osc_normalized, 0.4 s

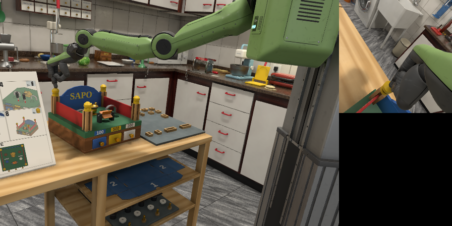R 760 -278 992, 7 0 -100, 96 -27 7, 0, tips 21 44 80, 18 45 123, 6 44 75, -10 40 66. Base. Camera 375 741 1225, -6 -96 -28, -99 3 12

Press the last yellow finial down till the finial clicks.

[0.012, -0.008, 0.049, 0.002, -0.022, 0.000, 1.00, 0.000, 0.000, 0.000, -0.001, 0.011, 0.002, 0.000, 0.000, 0.000, 0.000, 0.000, 0.000, 0.000, 0.000, 0.000]
